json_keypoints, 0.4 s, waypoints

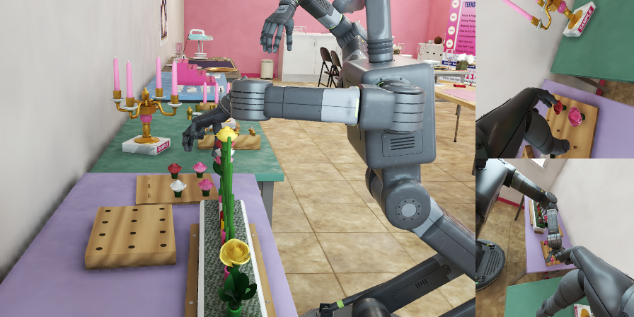R 291 -330 396, 0 0 -100, 50 86 0, 96, tips 15 -12 123, 21 106 124, 4 106 125, -13 107 122, -28 104 102. L 530 -129 101, 19 31 -93, -91 41 -5, 75, tips 15 -2 124, 24 -91 125, 6 -92 125, -10 -40 66, -21 -39 60. Base. Camera 385 1259 501, 2 -96 -29, -100 -3 3
{"right": {"points": [291.1, -330.3, 516.4, 261.9, -380.5, 396.4, 320.3, -280.3, 396.4], "thumb": [14.9, -12.0, 123.1], "index": [21.1, 105.6, 124.2], "middle": [4.0, 106.3, 125.3], "ring": [-12.5, 106.7, 121.6], "little": [-28.2, 104.3, 102.2]}, "left": {"points": [507.6, -166.4, 212.5, 486.6, -109.7, 98.6, 573.2, -148.4, 102.9], "thumb": [14.9, -1.7, 124.0], "index": [23.9, -91.4, 125.4], "middle": [6.2, -91.9, 125.3], "ring": [-9.7, -40.1, 65.9], "little": [-21.4, -39.3, 59.7]}, "base": [0.0, 0.0, 0.000]}

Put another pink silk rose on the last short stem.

{"right": {"points": [291.1, -329.7, 516.2, 261.8, -380.0, 396.3, 320.2, -279.7, 396.1]}, "left": {"points": [512.3, -181.9, 186.5, 492.9, -123.9, 72.9, 579.2, -163.4, 77.7], "index": [23.9, -92.0, 125.3], "middle": [6.2, -92.3, 125.3], "ring": [-9.7, -40.1, 65.5], "little": [-21.2, -39.3, 59.7]}, "base": [0.0, 0.1, 0.000]}
